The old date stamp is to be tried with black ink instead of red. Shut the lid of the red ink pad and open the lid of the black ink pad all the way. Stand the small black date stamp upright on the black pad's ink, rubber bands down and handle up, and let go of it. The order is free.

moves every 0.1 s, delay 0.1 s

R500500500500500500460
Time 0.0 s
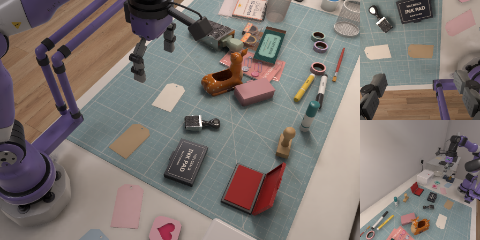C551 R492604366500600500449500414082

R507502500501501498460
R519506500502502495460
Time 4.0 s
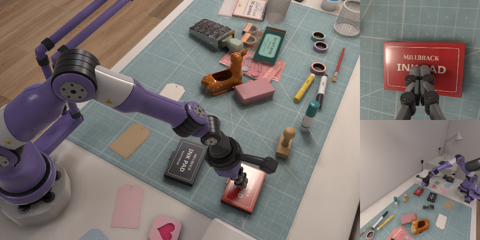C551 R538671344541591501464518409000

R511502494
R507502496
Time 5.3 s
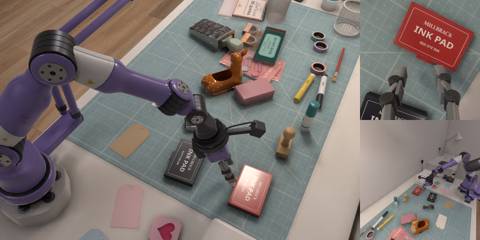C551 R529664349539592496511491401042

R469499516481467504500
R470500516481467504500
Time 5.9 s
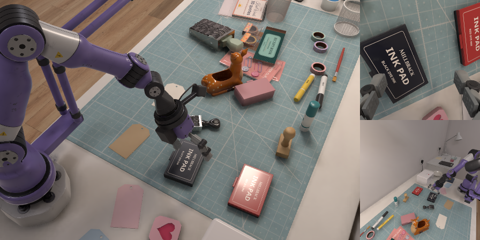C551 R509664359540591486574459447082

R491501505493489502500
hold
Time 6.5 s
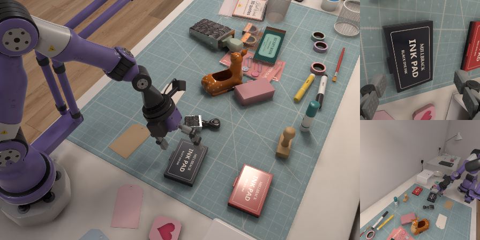C551 R505664362541590483583456466082

R502521499
R503517499
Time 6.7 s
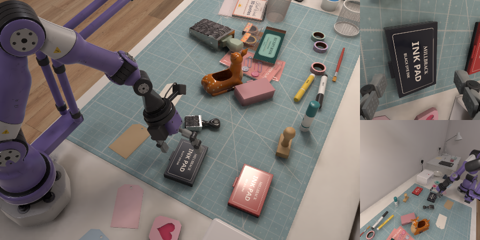C551 R505668362540590483583456466082

R505510498
R506503498
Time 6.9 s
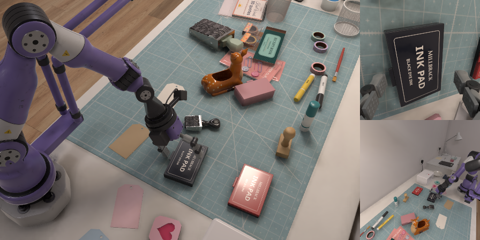C551 R506672362540590483583456466082

R504496498
R502490499
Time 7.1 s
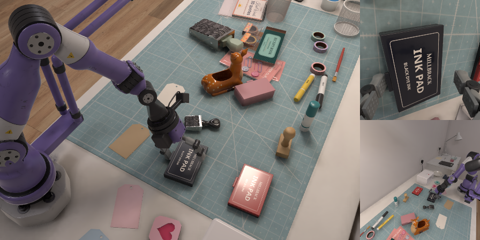C551 R507673361540590483583456466082

R502486500
R503485499
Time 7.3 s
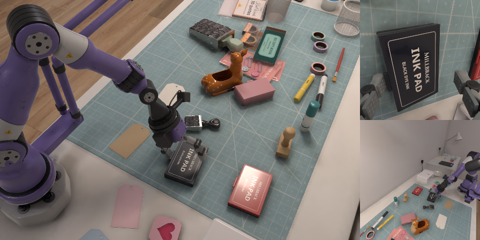C551 R507671361540590483583456466082

R504485498
R504487498
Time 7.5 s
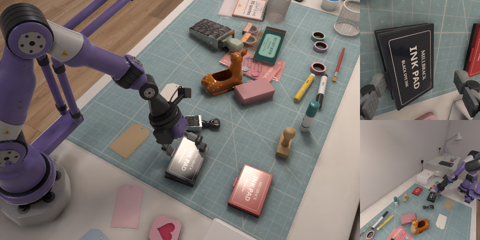C551 R508668361540590483583456466082

R500497500
R496508502
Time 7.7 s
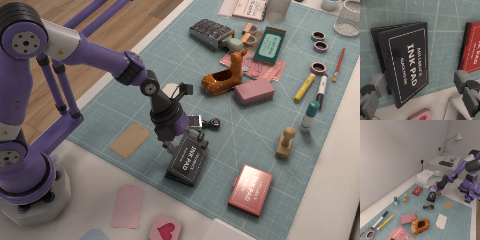C551 R509665360540590483583456466082

R500515500
R507515497
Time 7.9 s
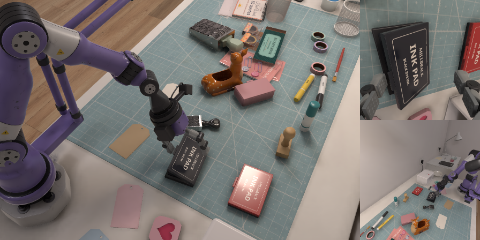C551 R508666361540590483583456466082

R510500496
R510484496
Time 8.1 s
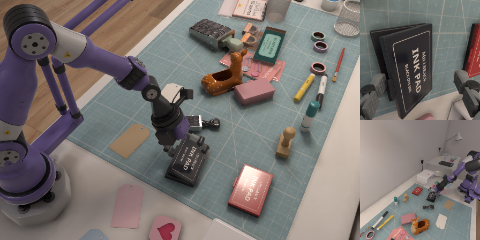C551 R510670360540590483583456466082

R511477496
R513478495
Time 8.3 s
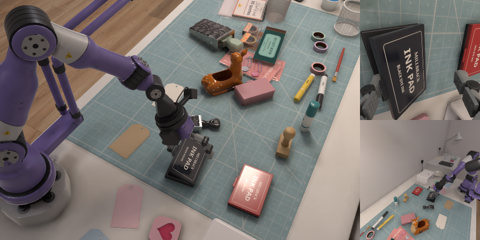C551 R512666359540590483583456466082

R516481493
R519485492
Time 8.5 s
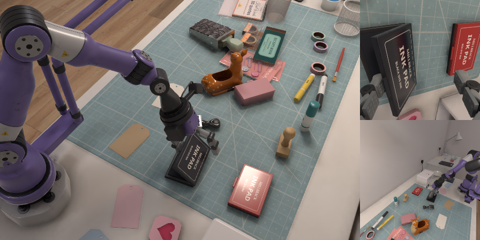C551 R515661358540590483583456466082

R522490492
R523496491
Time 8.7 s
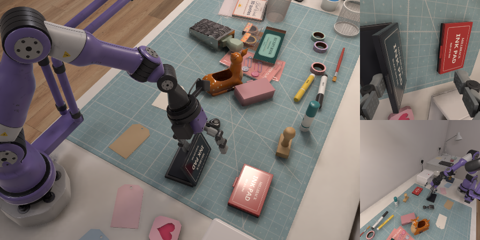C551 R519658356540590483584457466082

R524502491
R523506491
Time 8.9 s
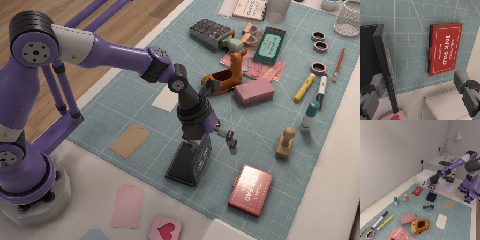C551 R524657354540590483584457466082

R520510492
R517514493
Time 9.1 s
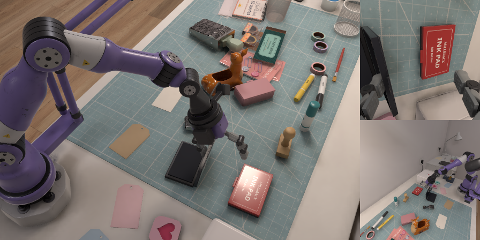C551 R529658352540590483584457466082

R514516495
R511517496
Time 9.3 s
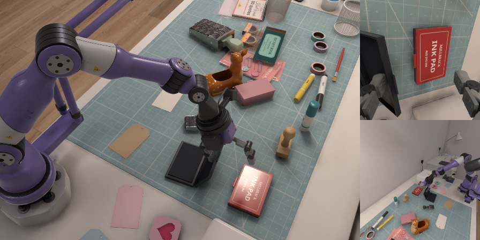C551 R533661351540590483584457466082

R508517497
R506516498
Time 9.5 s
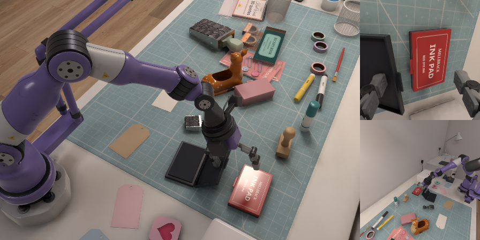C551 R536665350540590483584457466082

R504513499
R501510499
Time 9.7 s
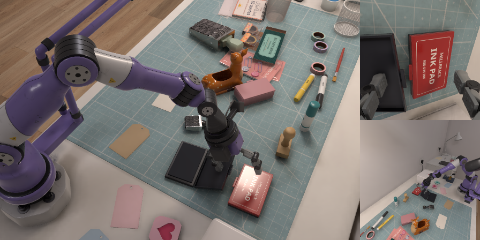C551 R537668349540590483583456466082

R500508499
R500506500
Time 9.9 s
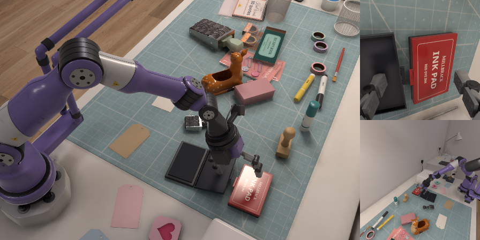C551 R537671349540590483583456466082

hold
hold
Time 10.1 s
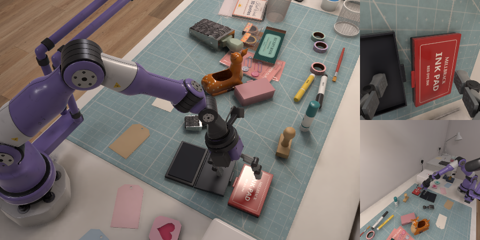C551 R537672349540590483583456466082

R500500500
hold
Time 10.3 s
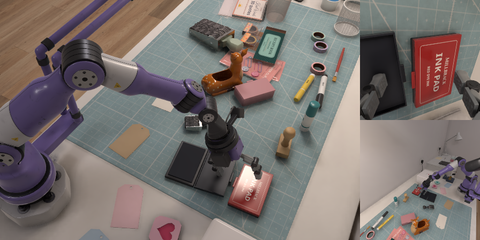C551 R537672349540590483583456466082

R500499500
R500490501501500500500
R499480504503503500472
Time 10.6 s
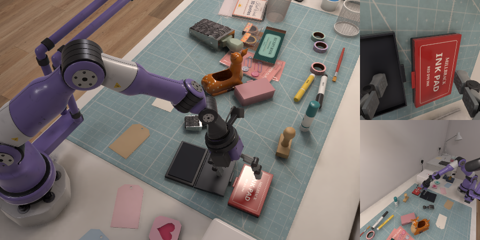C551 R537672349540590483583456466082

R496481516509513503500
R493487530516523505500
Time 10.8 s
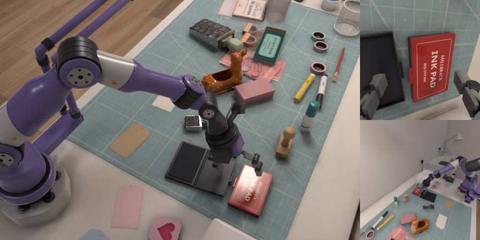C551 R537668350540590484583457464082

R491491537518529507500
R491494540518531509500
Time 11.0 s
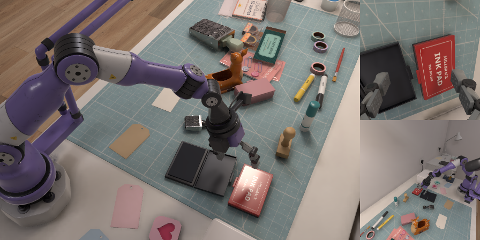C551 R536665356535593489576465446069

R490498542516533511500
R489500543513534512500
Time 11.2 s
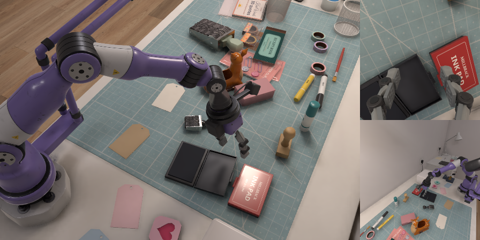C551 R534663365526596494563478425054

R489503544509534512500
R490507543506533512500
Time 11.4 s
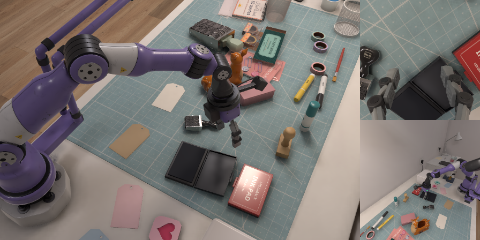C551 R531663374517599498542491410054

R491508536503528510500
R493507526501521508500
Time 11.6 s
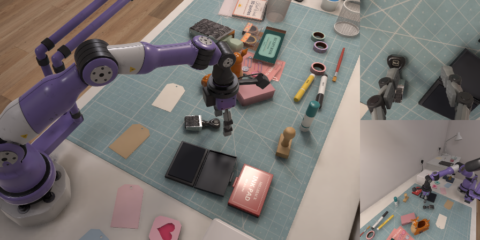C551 R529664384507600500519498402054

R496504514501511504500
R499502504501504501500
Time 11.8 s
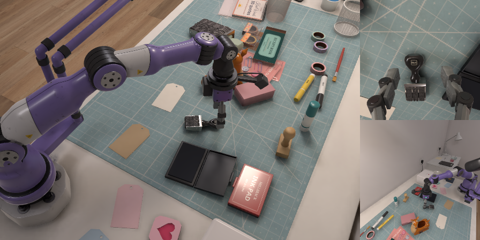C551 R527665389501600499502499400054

hold
hold
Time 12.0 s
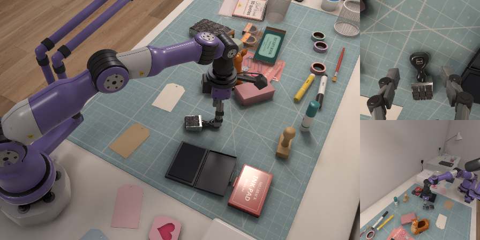C551 R527666391500600500498500400054

R500509500500499500500
R500518500500498500500
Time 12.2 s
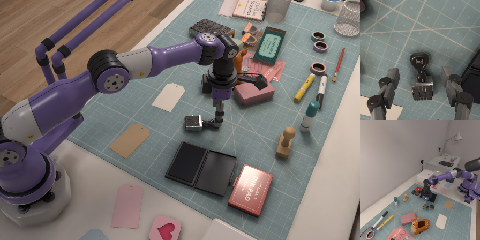C551 R527666391500600500498500400054

R500521501500498500500
R500519501500498500475
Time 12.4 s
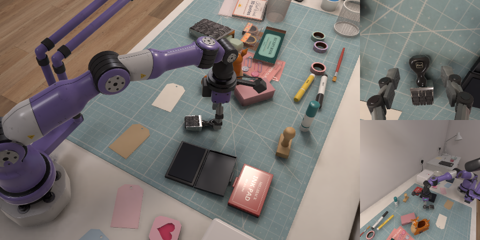C551 R527670391500600500500500400054

R500512500
R500505500
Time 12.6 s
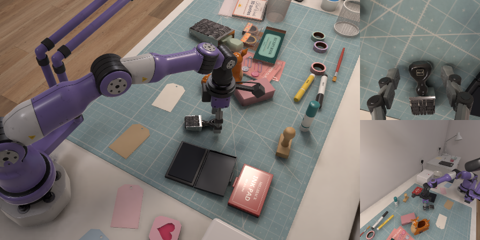C551 R527674391500600500501500400054

hold
hold
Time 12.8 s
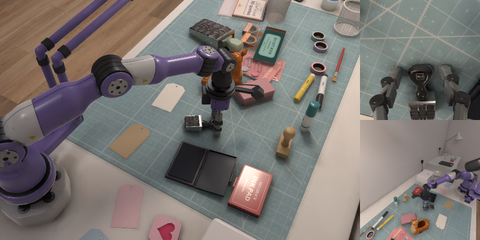C551 R527675391500600500502500400042

hold
hold
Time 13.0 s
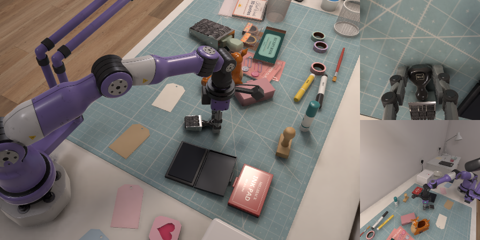C551 R527675391500600500502500400031

R500500500500500500497
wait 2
R499496500
R498492500
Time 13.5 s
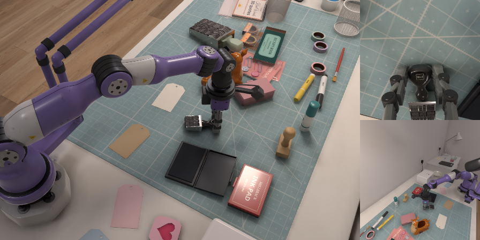C551 R527675391500600500502500400031

R496486500
R494480500
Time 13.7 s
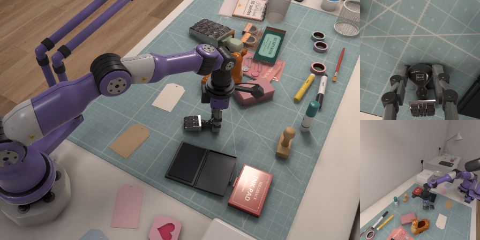C551 R527674391500600500502500400031

R490477499
R487478499
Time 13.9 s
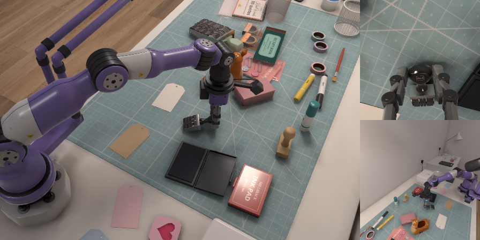C551 R525669391500600500501500400031

R485480500
R484484500
